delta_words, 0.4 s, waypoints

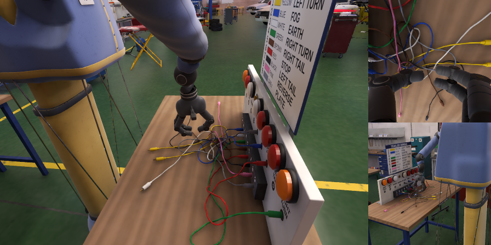R 18 458 664, 10 98 17, -99 10 -3, 21, tips 0 -23 159, 15 21 160, -15 21 160. Base. Camera 538, -3 53 85, 100 6 0

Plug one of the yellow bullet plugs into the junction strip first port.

R left 46 down 2 near 23 tipaway 1 ccw 35 close 1t500499500i500500500m500501500 B500500500
